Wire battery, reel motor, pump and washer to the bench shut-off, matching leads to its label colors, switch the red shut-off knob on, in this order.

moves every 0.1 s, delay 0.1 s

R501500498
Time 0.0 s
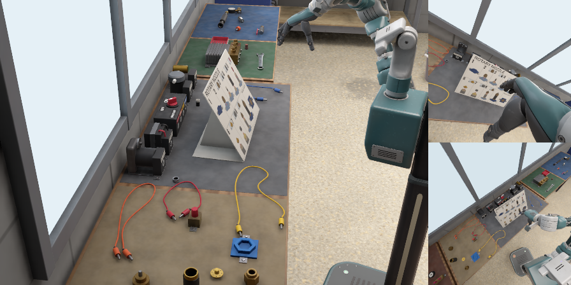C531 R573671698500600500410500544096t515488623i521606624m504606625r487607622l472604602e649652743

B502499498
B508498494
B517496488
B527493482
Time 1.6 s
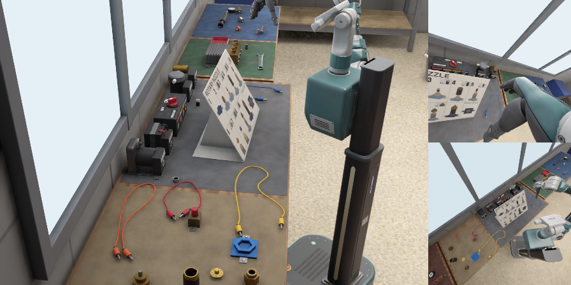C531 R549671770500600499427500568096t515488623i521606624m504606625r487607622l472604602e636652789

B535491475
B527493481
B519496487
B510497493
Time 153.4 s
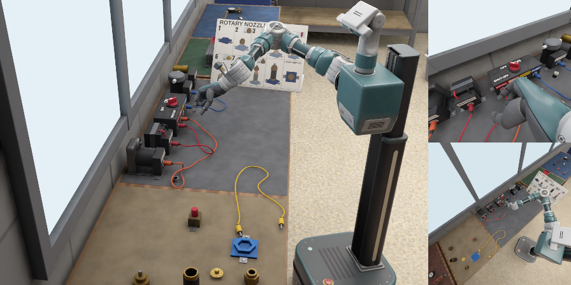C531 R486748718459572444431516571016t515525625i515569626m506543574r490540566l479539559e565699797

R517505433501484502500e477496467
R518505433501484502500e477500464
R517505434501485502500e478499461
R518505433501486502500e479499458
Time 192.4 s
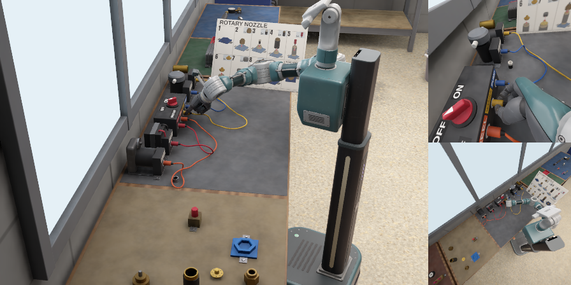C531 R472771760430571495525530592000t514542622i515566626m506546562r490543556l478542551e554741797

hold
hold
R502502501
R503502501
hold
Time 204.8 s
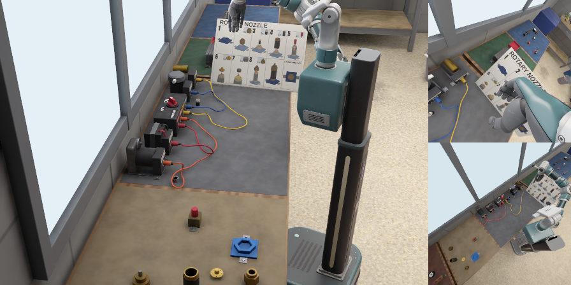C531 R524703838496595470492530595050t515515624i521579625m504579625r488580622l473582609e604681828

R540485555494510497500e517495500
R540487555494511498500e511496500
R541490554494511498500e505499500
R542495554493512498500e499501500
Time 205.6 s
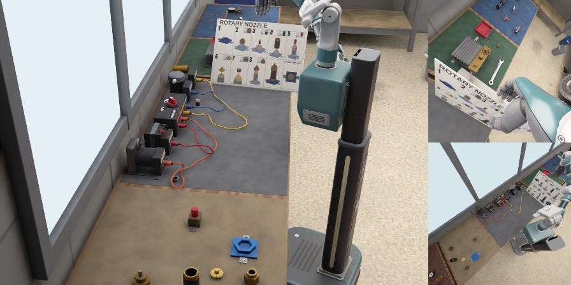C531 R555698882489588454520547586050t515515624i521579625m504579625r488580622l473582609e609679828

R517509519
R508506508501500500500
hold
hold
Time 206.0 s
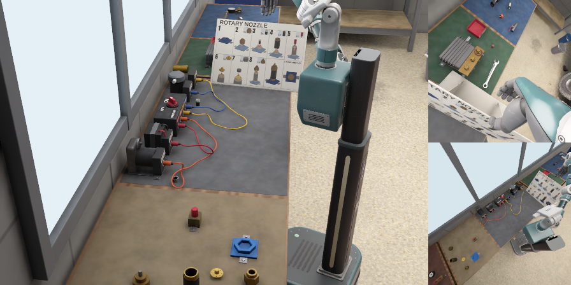C531 R561701889489588454521547586050t515515624i521579625m504579625r488580622l473582609e607681828

hold
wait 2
R500500496
hold
hold
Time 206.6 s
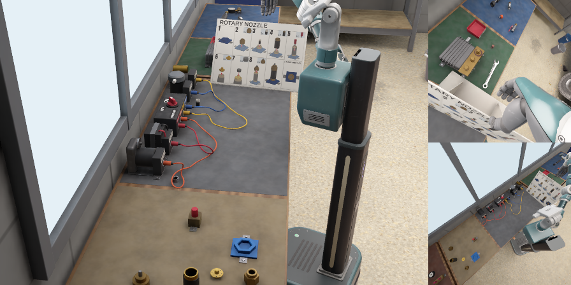C531 R561701889489588454521547586050t515515624i521579625m504579625r488580622l473582609e607681828

hold
R499503493t500504500i500496500m500495500r500495500l500496500
R498507487t500510500i500490500m500490500r500490500l500491500
R497513480t500512500i500488500m500488500r500488500l500489500
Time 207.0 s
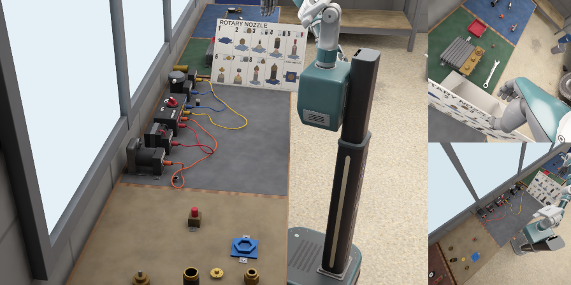C531 R561702888489588454521547586046t515516624i521577625m504577625r488578622l473580609e608681829

R496517477t500511500i500489500m500493500r500489500l500489500
R495523477t500503500i500495500m500494500r500495500l500495500
R495526479t500503500i500497500r500497500l500497500e521514506
R496526482t501507498i500496499m500496499
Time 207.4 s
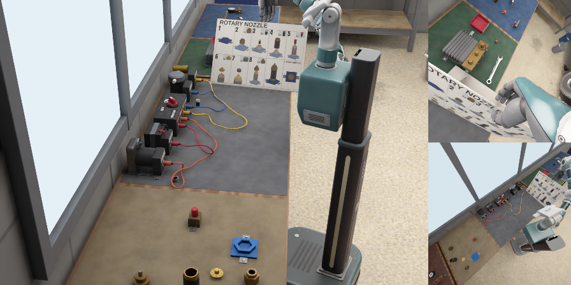C531 R559710880489588455521547586024t515527625i521566625m504567626r488566622l472568609e619687832

R498523485t500502500i500499500m500499500
R499517489t500506498i500497499m500498499
R499511493500499500500t499498501i500501501m500501501
R499504496m500501500
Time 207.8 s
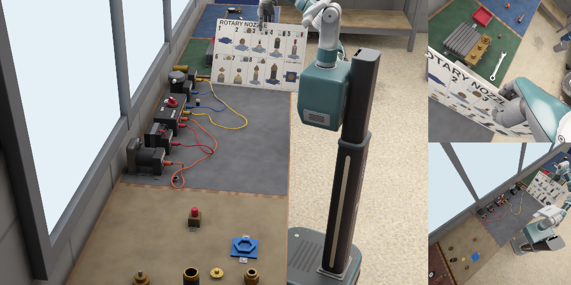C531 R558719875489588454521547586017t515532623i521563625m504564625r488565622l472568609e625691834

R500501497t500497501m500501500
Ri500501500
hold
hold
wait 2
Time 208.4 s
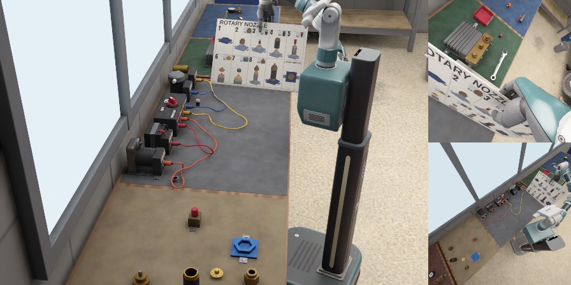C531 R558720875489588454520547586021t515529624i521565626m504565625r488565622l472568609e626692834

R500498499
hold
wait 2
Rt500503500i500496500m500498500r500497500l500497500
Rt500505500i500494500m500496500r500495500l500495500
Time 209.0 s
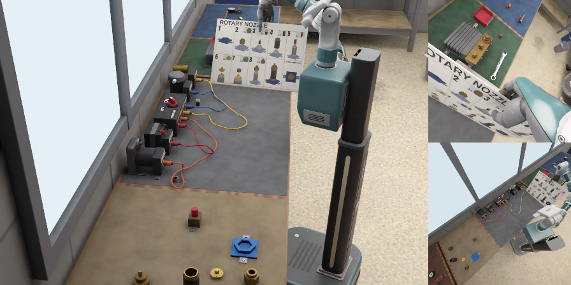C531 R557719875489588454520547586021t515529624i521565626m504565625r488565622l472568609e625692834

Rm500496500r500495500l500494500
Rt500505500i500494500m500495500r500494500l500494500
Rt500504500i500494500m500495500r500494500l500494500
Rt500504500i500494500m500495500r500494500l500494500
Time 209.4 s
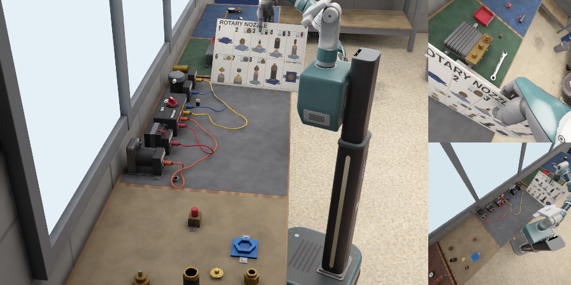C531 R557719875489588454520547586009t515535624i521558626m504560625r487559622l472561610e625692834

Rt500504500i500499499m500495500r500494500l500494500
Rt500504500m500495500r500494500l501495500
Rt500505500m500495500r500499499
R500497495t500506498i500496499m500499499r500497499l500497500
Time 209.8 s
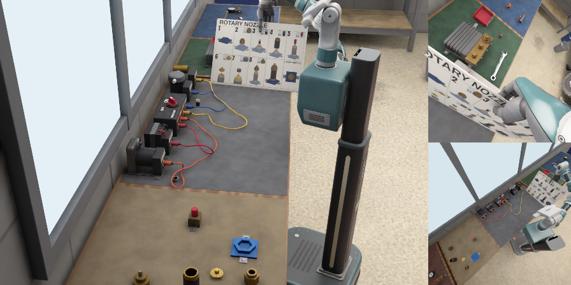C531 R558719875489588454520547586002t515538625i521556625m504554626r487553623l472554610e625692834

R499494491t502521491i499488496m501496497r501495498
R497488485t504534481i499481492m501492494r501494498l501497499
R497483482t505537478i499481491m501489494r501493497
R497478483t505536479i499480490r501493497l502497499
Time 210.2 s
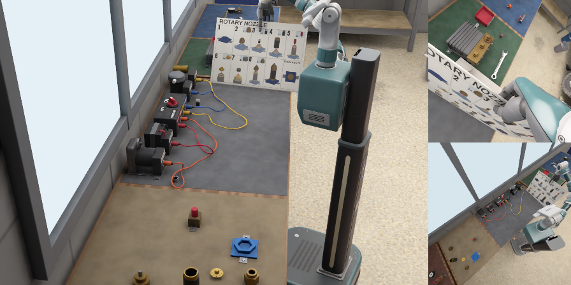C531 R557717872489588454520547586000t515541624i519554625m504554625r487553622l472552610e626691834

R497475486i501479490l501498499
R498472488
R498473490e492484494
R499475492e495480492
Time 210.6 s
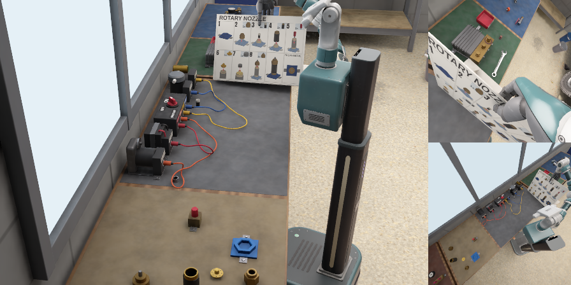C531 R556707867489588455520547586000t516542624i521554625m504553624r488550621l474549608e624688833

R499478494e495480491
R500483495e496486494
R500489497e496491496
R501494498e498495498
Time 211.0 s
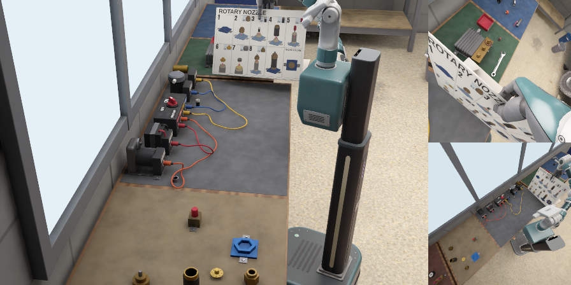C531 R555700865489588455520547586000t517542624i521554625m504553624r488550621l473549608e623681830

hold
hold
hold
hold
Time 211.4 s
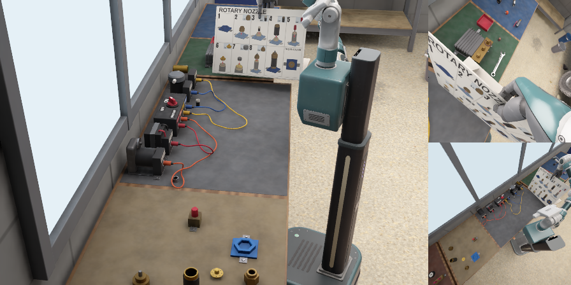C531 R555699865489588455520547586000t517542624i521554625m504553624r488550621l473549608e622679829

R499498488t503535480i498478489m500491496
R498498476
R496498459500499500500e512496497
R494499448499497500500e513494496
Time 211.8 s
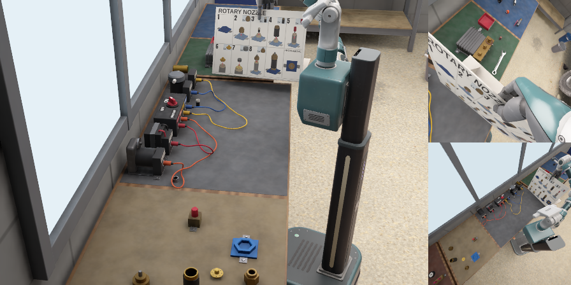C531 R554699859489589455520547586000t516541624i521554625m503553625r488550621l473549608e624680829

R493499441499493500500e510496497
R492500441499489500500e505499499
R492500443499485500500e501498499
R492499446499481500500e498496498
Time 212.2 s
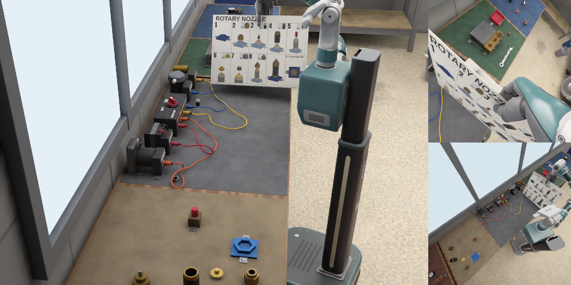C531 R552700837494588454511547588000t516541624i521554625m503552625r488550621l473549608e628678828

R492498449499478500500
R492499451499476500500t502535480r501497499
R493499452499476500500
R493499453499476500500
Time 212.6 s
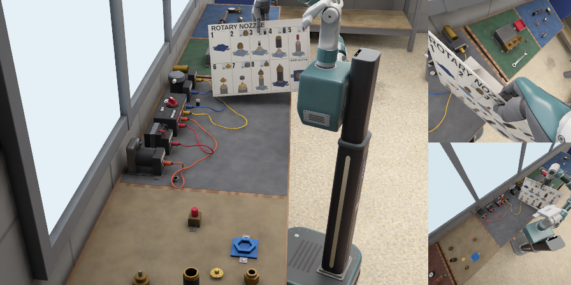C531 R549700817508588454484547587000t516541624i521554625m503552625r488550621l473549608e626676827

R493499453499476500500e489492496
R492500453499476500500e488490495
R492499453500476500500
R493499453500477500500
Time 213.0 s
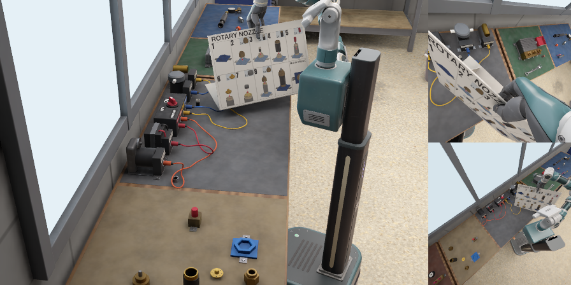C531 R547701799523588459457547577000t516541624i521554625m503552625r488550622l473549608e622673826

R493500453499477500500
R493499453499477500500t501535480i498477488m502491495
R493499452499476500500e478490490
R493499452500476500500e477488488
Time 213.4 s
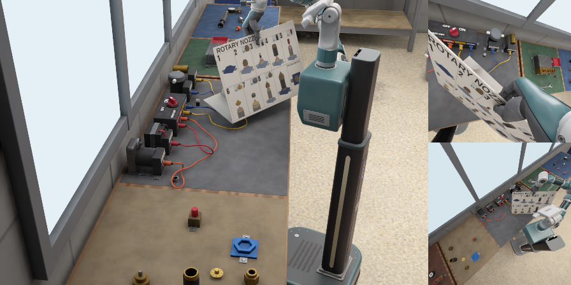C531 R545701781535588469434547559000t516541624i521554625m504552625r488550622l473549608e614669823

R493500452500476500500e476489487
R493500452500477500500e474491487
R493500452499477500500e472492485
R493499450499478500500e470491482
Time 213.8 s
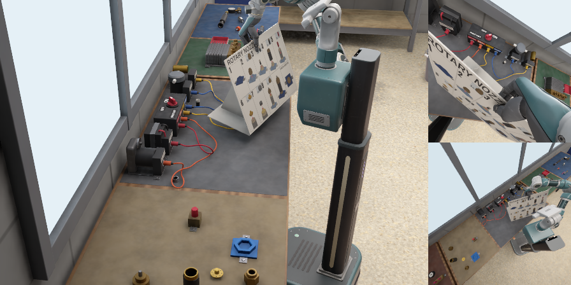C531 R542701762543589482419547535000t516541624i521554625m504553625r488550622l473549608e604664817

R493499447499480500500e468490478
R493501444500484500500
R491507448500490500500
R489513457500495500500
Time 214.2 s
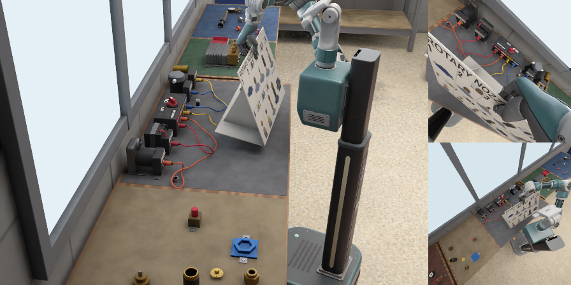C531 R540702742546589494412547513000t516541624i521554625m504553625r488550622l473549608e592660808

R489515474
R491515489
R491517499
R488519502
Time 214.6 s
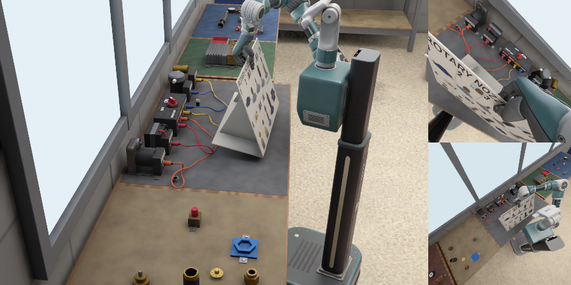C531 R535708733546588495412547510000t516541624i521554625m504553625r488551622l473549608e583659802

R482517503
R478514503
R476512503
R476511504500499500500
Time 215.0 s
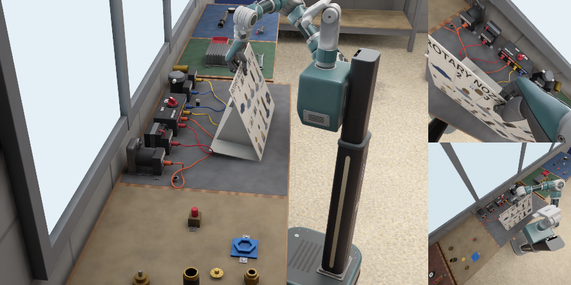C531 R528715735546588494412547510000t516541624i521553625m504553625r488551622l473550608e578663802

R476509504
R475507505500500500500
R475504504
R476503504
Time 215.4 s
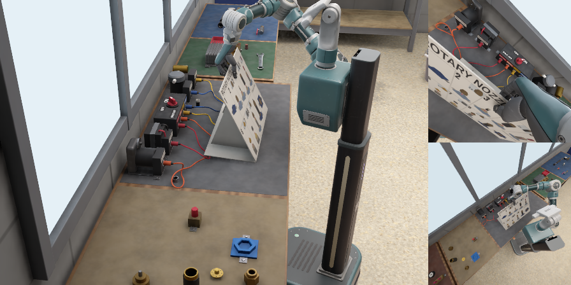C531 R519719737547588494412547509000t516541624i521553625m504553625r488552622l473551609e572667801

R479502503
R483503502
R490504501t502535480i498480489m500492496l502498499
hold
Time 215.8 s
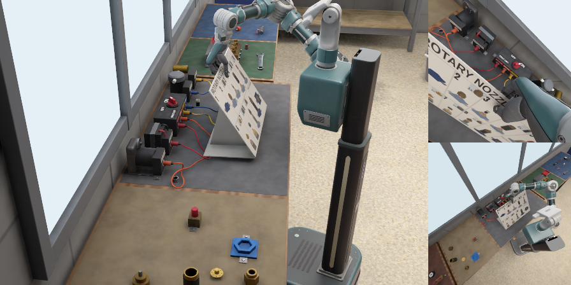C531 R511718738547588494412547509000t515540624i521552624m504552625r488551622l473551609e568669798

hold
R500505499
hold
R500502499
R502497499501501500500
R503491499e505492498
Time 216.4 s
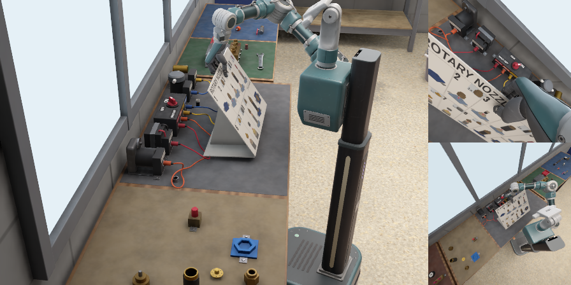C531 R510718739547588494412547509000t515540624i521552624m504552625r488551622l473551609e568670798

R505484499501502500500
R506480499501502501500
R506484498i498478489r500497498l499501500
R503491498
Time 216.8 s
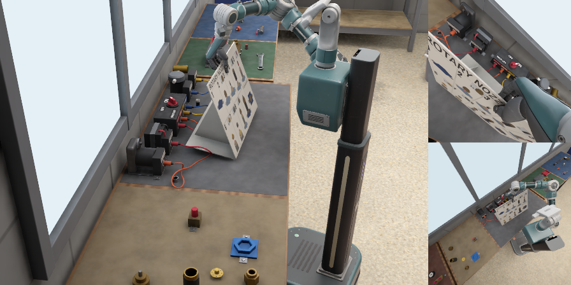C531 R511713739546588494412547512000t516541624i521553625m504552625r488550622l474549608e570667797

R501496498
hold
hold
hold
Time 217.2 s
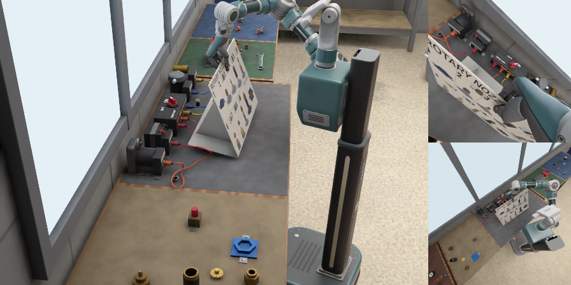C531 R511712739546589494412547512000t515541624i521553625m504552625r488550621l473551608e570666797

hold
R501499499
hold
hold
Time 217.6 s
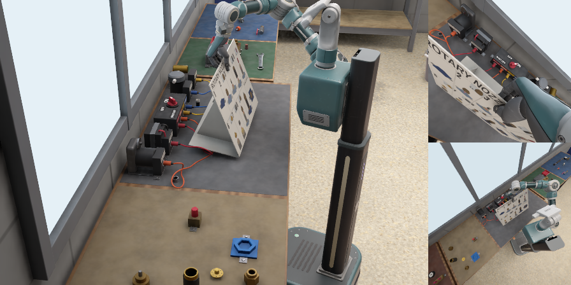C531 R512712739546589494412546512000t515541624i521553625m504552625r488551621l473551608e570666797

R501499498
hold
hold
R503499497
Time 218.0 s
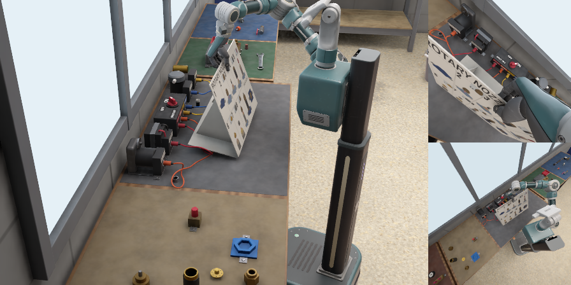C531 R512712739546589494412546512000t515541624i521553625m504552625r488551621l473551608e570666797

R507499494500500499500t501535481i498478488r500498499
R510500491
R512502490
R510505491
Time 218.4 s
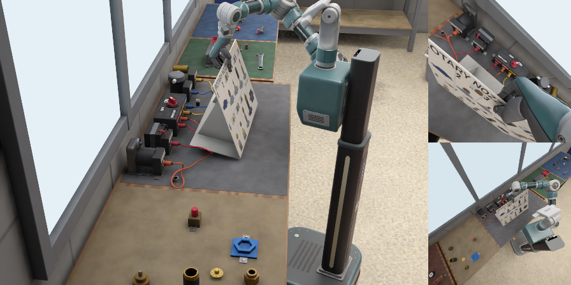C531 R515712737547588494412547512000t515540624i521553625m504552625r487551621l473551608e571666797

R508507495
R503508500
R499508505500499500500
R492507506
